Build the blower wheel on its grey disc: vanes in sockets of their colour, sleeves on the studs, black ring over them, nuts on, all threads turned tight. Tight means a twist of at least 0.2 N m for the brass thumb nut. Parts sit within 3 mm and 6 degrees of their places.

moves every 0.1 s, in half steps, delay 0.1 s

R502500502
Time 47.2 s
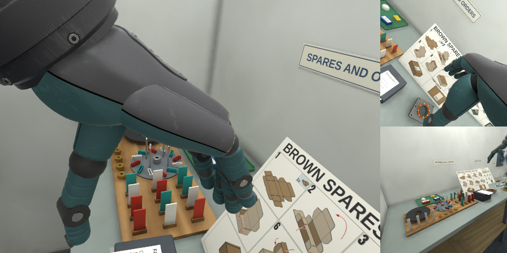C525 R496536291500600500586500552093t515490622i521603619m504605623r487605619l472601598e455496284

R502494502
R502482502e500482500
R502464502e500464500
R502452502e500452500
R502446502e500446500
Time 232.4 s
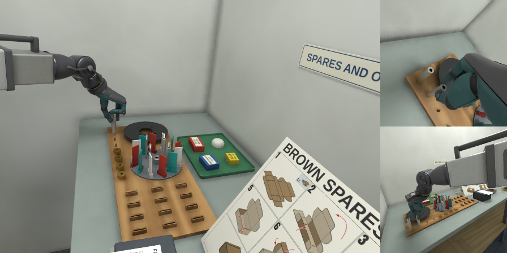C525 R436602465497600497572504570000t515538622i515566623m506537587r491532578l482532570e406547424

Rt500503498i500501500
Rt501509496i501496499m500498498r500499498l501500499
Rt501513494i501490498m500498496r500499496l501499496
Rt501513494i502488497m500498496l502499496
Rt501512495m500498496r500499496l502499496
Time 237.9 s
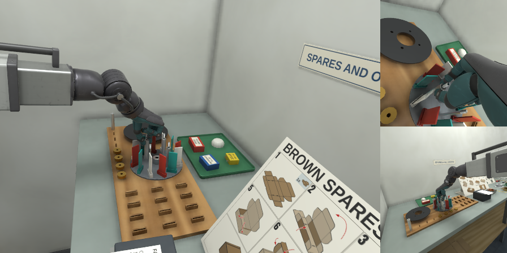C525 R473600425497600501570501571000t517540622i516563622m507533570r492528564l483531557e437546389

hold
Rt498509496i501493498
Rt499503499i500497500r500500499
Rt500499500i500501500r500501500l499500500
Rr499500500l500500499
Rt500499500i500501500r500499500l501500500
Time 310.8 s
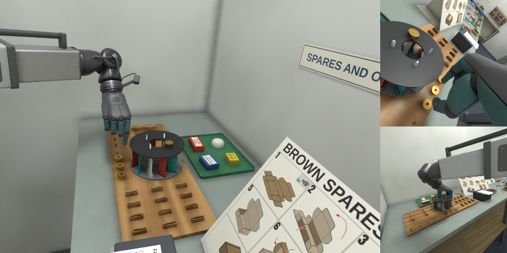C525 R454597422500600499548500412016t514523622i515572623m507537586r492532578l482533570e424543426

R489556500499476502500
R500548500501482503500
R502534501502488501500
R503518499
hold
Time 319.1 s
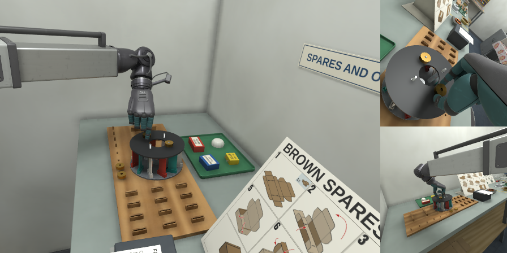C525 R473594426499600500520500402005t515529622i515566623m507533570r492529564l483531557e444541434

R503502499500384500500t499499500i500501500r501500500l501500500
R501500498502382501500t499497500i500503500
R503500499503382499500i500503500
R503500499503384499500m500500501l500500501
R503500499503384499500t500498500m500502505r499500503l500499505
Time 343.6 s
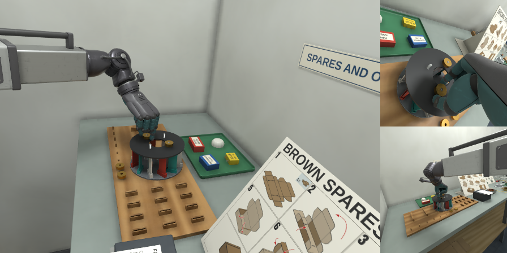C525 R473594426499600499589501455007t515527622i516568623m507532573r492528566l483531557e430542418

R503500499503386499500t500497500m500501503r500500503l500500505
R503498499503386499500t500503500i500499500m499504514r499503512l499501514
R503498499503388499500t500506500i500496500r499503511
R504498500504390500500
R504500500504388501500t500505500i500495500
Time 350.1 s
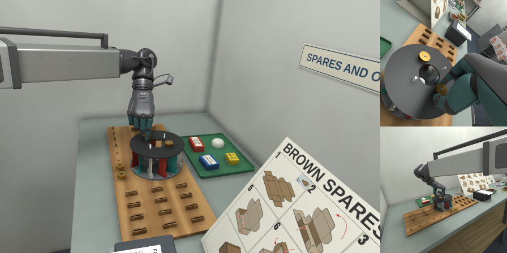C525 R473595426499600500514500401004t515530622i515567623m507532570r492529565l483531557e446542435

R501500498500396500500t499499500i500501500r500500499l501500500
R501500498500394500500t499499499i500502500r500500499
R503500499501394498500t499495499i500505500m500501503r500500501l500500502
R503500499503396499500t499496500i500503500r500502505l499500505
R503500499502396501500m499502509r500501506l499501509
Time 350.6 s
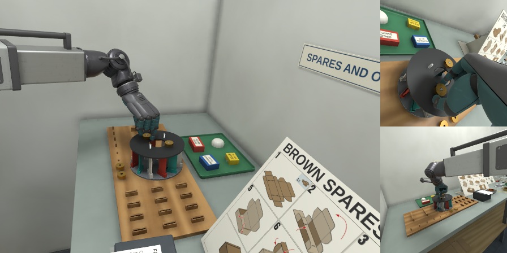C525 R473595426499600499591501459009t516526622i515569623m507532572r492529566l483531557e429542417

R503500499502396501500t500500501i500502500m499504513r499502510l499502512
R503500499503394499500t500505500i500498500
R503500499503394499500t500506500
R503498499504396500500t500505500
R504498500504396501500t500505500i500498500
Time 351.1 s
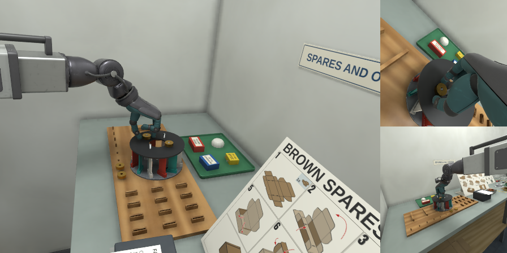C525 R473595426499600498591502542012t515526622i516571623m506536586r491531578l482532569e431542395

R504498500502396501500t500504500i500498500
R504500500504396501500t500499500i500497500
R504498500504454501500i500497500
R506498500504534501500t500503499i500499500
R500500500501588503500t500510497i500496499m500499499r500500498l501500499
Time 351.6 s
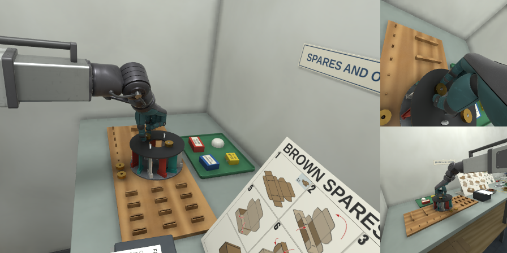C525 R473595426500600499526501597008t516528623i515567623m506536586r491531578l481532570e448542387

R500500500500602500500t501515496i501490498m500498496r501499496l502499496
R502500501500604500500t502515495i502487497
R504498501500606500500t503513496m500498496r500499496l502499496
R504498501500606500500m500498496r500499496l501499496
R504498501499606497500m500499496r500499496l501499496
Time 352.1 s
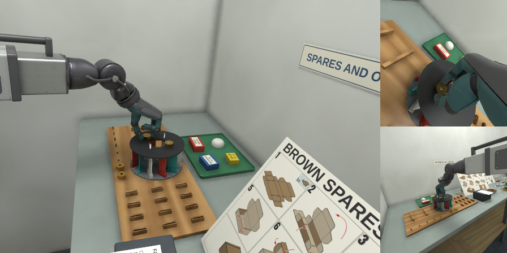C525 R473595426498600500590502544004t514531622i516567623m506535583r492530575l483531566e431542396

R504500501499606497500m500499496r500499496l501499496
R504500501498606499500t506514496m500499496r500499496l501500496
R504498501497606501500m501499496r500499496
R504498501497606501500t508514496m501499496r500499496l500500498
R504500501498608499500t509514495i500489498m500499496r500499496l500500498
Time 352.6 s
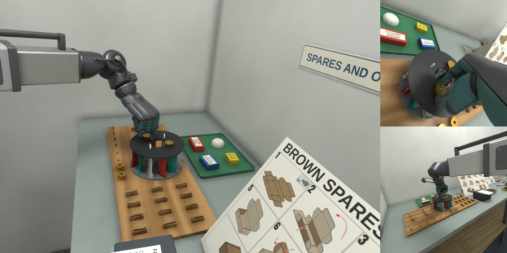C525 R473595426499600500588501453003t511531622i517566622m507533576r492529569l484530559e430542418

R504500501497606501500
R506500502499606502500t511514495m500500497r500500497l500501499
R506500502499606502500i501493498
R507498498499578504500t508513495i500496499m500501498r500501498
R508498497499536504500t503513496i501495499r500501498
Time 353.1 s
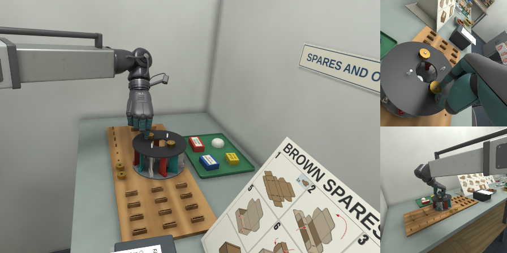C525 R472595426500600501515501401000t513534621i516558621m507532571r492528565l483531556e447542435

hold
Rt504514496i501495498
R503500499500500500500t504515496i501492498
Rt505515496
hold
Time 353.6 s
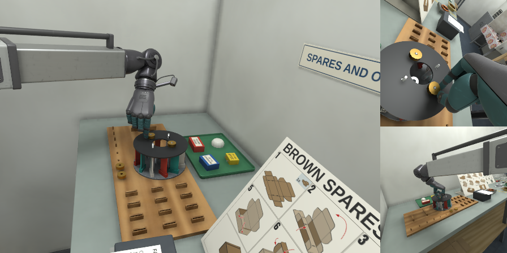C525 R472595426499600500499500400000t511540620i517555621m507533570r492529564l483531556e451542437

Rt505512497i502490497
Rt504509498
Ri502490497
Rt504508498i501492497l500500502
Rt503497500i500501500m500500505r499500503
Rt503482502i498514502m500499509r499501509l500500507
Rt503475502i498519503m500501509r499501508l499501512
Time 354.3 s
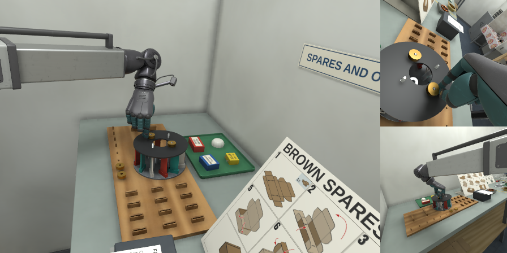C525 R472594426500600500499500400000t511546620i518555621m507534571r492529565l483531557e451542436

Rt503473503r500501505
Rt505475502m500503509r500501503
Rt503489501i499502500m499502507r500501503l500501504
Rt501500500r500501503l501501502
Rt499505500r500501502l501501502
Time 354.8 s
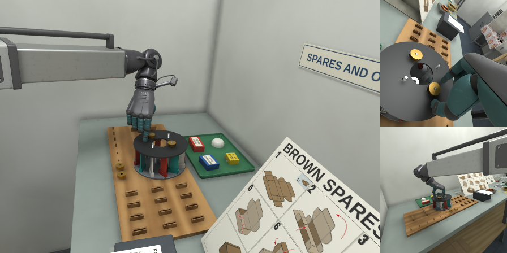C525 R473595426499600500499500400022t516517622i516573623m507535584r492531576l481532569e452542437

Ri500499500
Rt500504500l500500501
hold
hold
hold
R503490499
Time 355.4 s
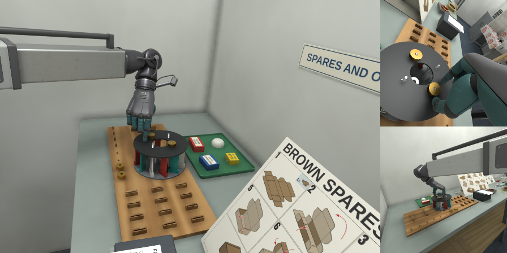C525 R473595426499600500499500400016t515523622i515572623m506536586r492532578l481532570e452542437

R503482499
R503476499
R503478499
R503486499
R501494498
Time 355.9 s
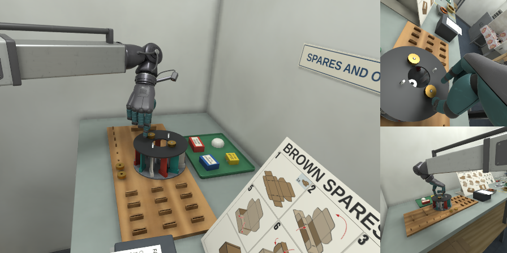C525 R473590426499600500499500400016t515523622i515572623m506536586r492532578l481532570e452538437

hold
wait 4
R500502500
hold
hold
hold
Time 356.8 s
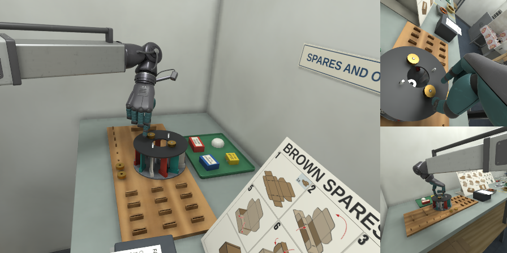C525 R472590426499600500499500400016t515523622i515572623m506536586r492532578l481532570e452538437

R509498504
R517498507
R519498507
R515500506
hold
hold
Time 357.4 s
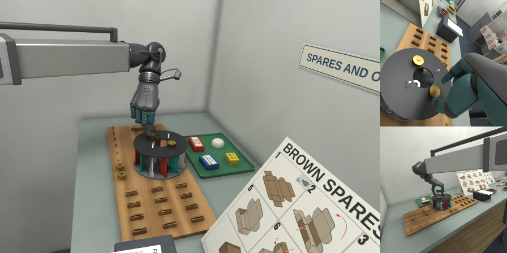C525 R475590428499600500499500400016t515523622i515572623m506536586r492532578l481532570e454538439

R503500499
hold
R503502499
R501510498499500502500
R501520496
R503522497
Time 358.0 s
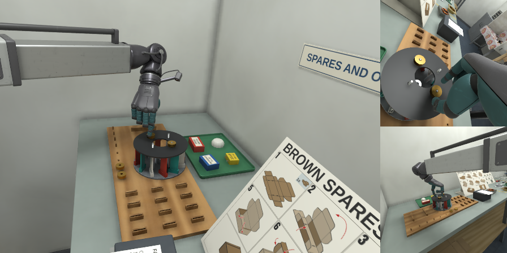C525 R476591428499600500499500400016t515523622i515572623m506536586r492532578l481532570e455539439

R503520499
R503512499
hold
R501500498
hold
R501500498500494500500t500501500i500499500
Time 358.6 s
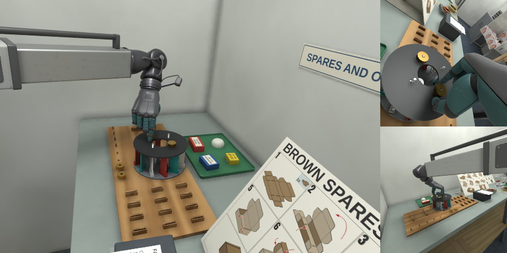C525 R476595428499600500499500400016t515523622i515572623m506536586r492532578l481532570e455542439

R503500499500464500500
R501500498500430500500
R501500498500410500500
R501500498501406498500
R501500498501406498500
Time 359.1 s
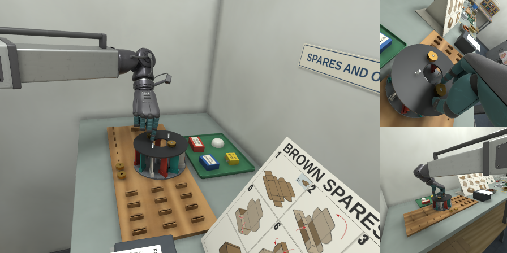C525 R476595428498600499540500408015t515524622i515572623m506536586r492532578l481532570e445542434

R501498498501406498500t500501500i500494499
R503498499502408501500t500504500i500491499
R503498499502406501500i500494499
R501500498503406499500t500504500i500503500
R500500500503408499500t500504500
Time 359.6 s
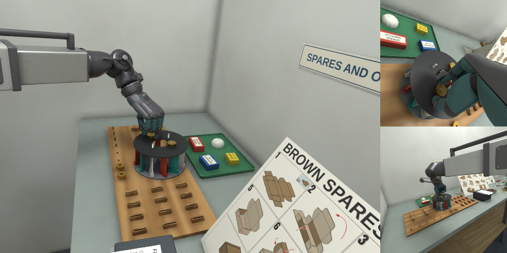C525 R476595428498600499595502468009t515527622i515566623m506536586r492532578l481532570e432542417

R500498500503408499500t500504500
R503498499503420499500t500503499i500497500l501500500
R503498497503488499500t500507497i501491499m501499496r500499496l501499497
R503500499503562499500t501511496i502487498m501498496l502499496
R502500501500602500500m501498496r500499496
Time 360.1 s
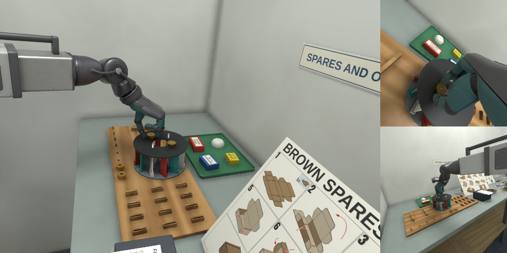C525 R476595428499600499596502528006t516530622i515567623m506536586r492531577l482532570e432542402

R503498499498612499500t502512496i501488497m500498496r500499496l502500496
R503498499498614499500t504512497m500498496r500499496l502500496
R502498501498614499500t507512497i500489498m500499496r500499496l501499496
R504500501500612500500t509512496m500499496r500499496l501499496
R504500501499612502500t509513496i501490498m500499496r500499496l500499496
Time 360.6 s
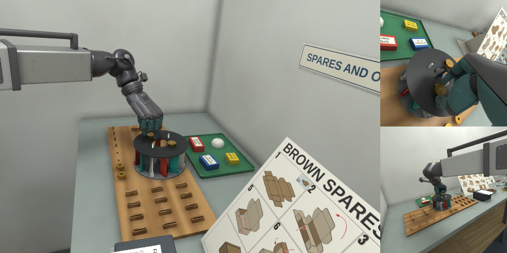C525 R476595427499600500578501437003t511531621i516565622m507533579r492530571l483531563e435542424

R504500501499612502500t510512496m500499496r500499496
R506500502497606501500m500499496r500499496l500500498
R506500500497570503500
R507498498499528504500i500497499m500500497r500500497l501501499
Rt509511497i500499500
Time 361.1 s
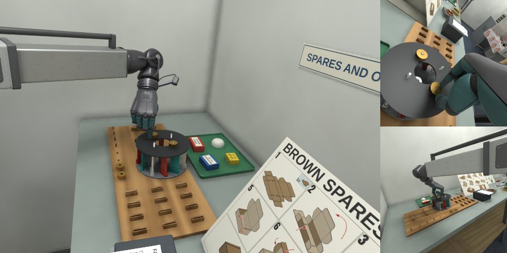C525 R475595428500600500504500400000t512532621i516559621m507532573r492528567l483530558e454542439

Rt504511497i501495499m500501498r500500497
R506500496i501494499m500501498r499501497
R503500499t504516496i502491497
Rt505517496i502490497
Rt505517496
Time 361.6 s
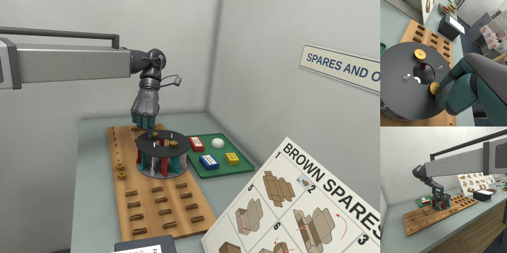C525 R475595428499600499499499400000t512533621i517557621m507533570r492529564l483531556e455542439

hold
Ri501490497l500500501
Rt505508497i500494499m500500503r500500501l500500502
Rt505497500i499505501m500501510r500501505l500500505
Rt504488501i498513502m500503511r500501506l500500508
Rt504487501i498515502m499504513r499502511l500501511
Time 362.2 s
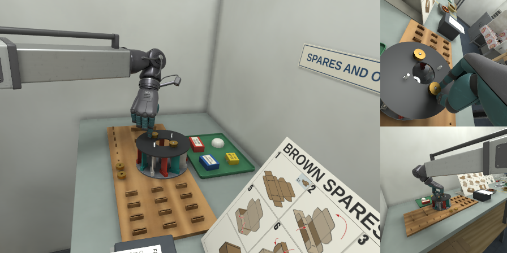C525 R475594428499600499499499400000t511536621i516558621m507533574r492529566l483531558e455542439

Rt505488500
Rt504492499i500504500r500500505
Rt501498500r500501502l500501502
Rt499501500l500501502
Rl500501502
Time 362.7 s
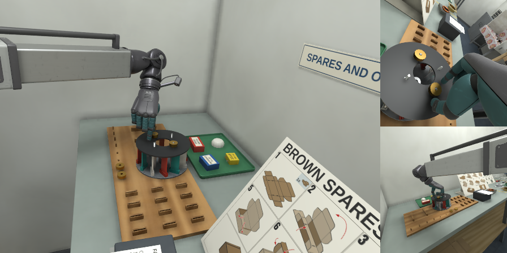C525 R475595428499600499499499400018t516521622i515572623m506537587r491531578l482532569e455542439

Rt499502500
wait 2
R501490498
R501482498
R503476499
R503478499
R503486499
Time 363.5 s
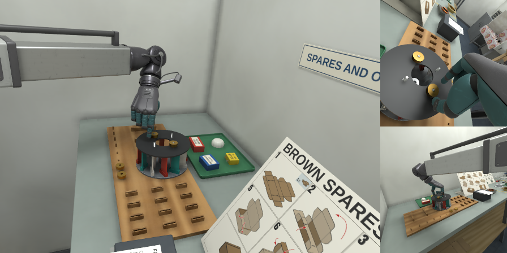C525 R475592428499600500499500400016t515523622i515572623m506537587r491532579l482532570e455540439

R501494498
hold
hold
R511500504
R520500508
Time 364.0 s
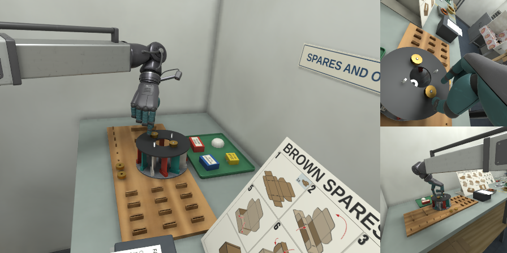C525 R475590428499600500499500400016t515523622i515572623m506537587r491532579l482532570e455538439

R517500505
R508500501
hold
hold
R503510499
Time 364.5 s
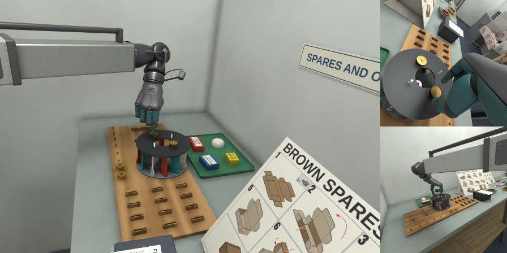C525 R478590430499600500499499400016t515523622i515572623m506537587r491532579l482532570e458538440

R503520499
R502524501
R502520501
R501512498
hold
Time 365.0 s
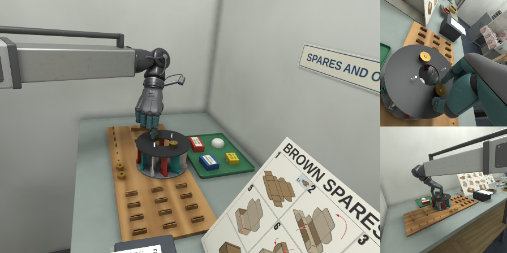C525 R478594430499600499499499400016t515523622i515572623m506537587r491532579l482532570e458542441

hold
R503500499
R503500499500494500500
R503500499501462498500t500505499i500496500m500499499r500499498l501500500
R500500500501428498500t500501500i500499500m500499500r500499499l500500501
R500500500500412500500
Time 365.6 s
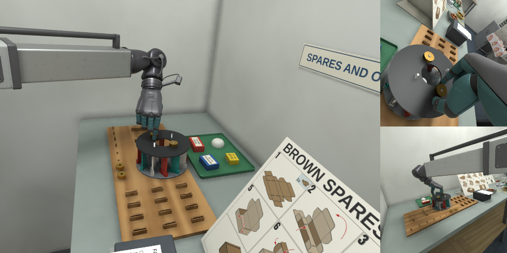C525 R479595430499600500509500400015t515524622i515571623m506537586r491532578l482532570e455542440

R501500498500408500500i500502500m500500501
R501500498500406500500i500501500
R501500498501406498500t500501500i500495499
R503498499501406498500t500505500i500492499
R501498498503406499500i500495499
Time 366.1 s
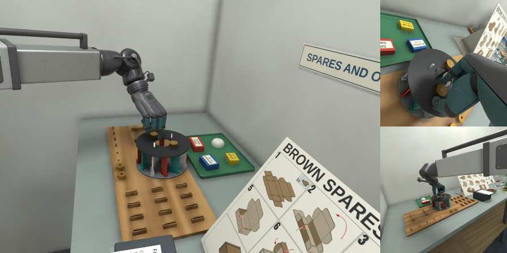C525 R478595430499600499584501445012t515525622i515568623m506536587r491531578l482532570e437542427

R501500498502406501500t500504500i500499500
R501500498503406499500t500501499i500501500
R503498499503406499500t500505498i501495499m500499498r500500498l501500499
R503498499503420499500t501510497i502490498m500498496r500499496l502499496
R503498499501490498500t501512497i502488498
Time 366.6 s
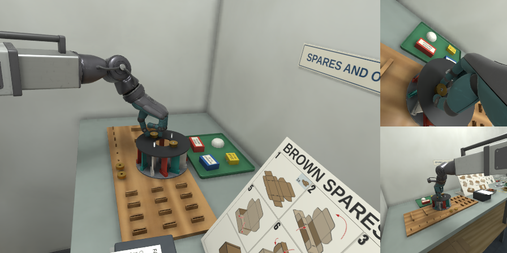C525 R478595430499600499598502518008t515529621i515567622m506536587r491531578l482532570e433542406

R503500499500564500500m500498496r500499496l502499496
R503500499500602500500t499509497i501492498m501498496r500499496l502499496
R503498499501610498500t501510497i501490498m501498496r500499496l501499496
R503498499500612500500t504511497i501490498m500499496r500499496l501499496
R502498501500614500500m500499496r500499496l501500497
